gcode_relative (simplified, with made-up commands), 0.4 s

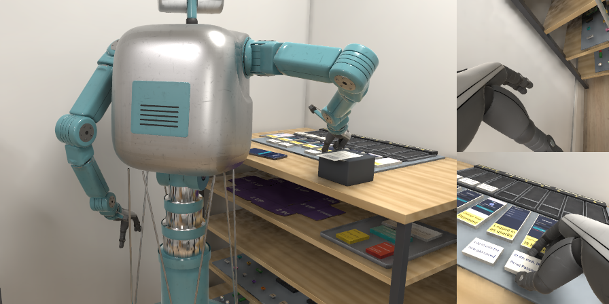R 302 -416 871, 30 40 -86, 80 -60 0, 17, tips 15 24 124, 16 68 125, 6 43 70. L 100 270 532, 14 0 -99, -99 0 -14, 96, tips 15 12 123, 21 -106 124, 4 -106 125. Base. Camera -1183 -568 1200, 92 32 -22, 33 -94 1

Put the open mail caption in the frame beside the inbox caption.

T1 G91 G1 X58.9 Y-1.6 Z27.9 A-1.8 B-0.1 C0.0 S1.9
T1 M100 (thumb) -0.6 -6.6 1.6
T1 M100 (index) -0.9 4.9 0.8
T1 M100 (middle) 0.1 1.1 -3.4
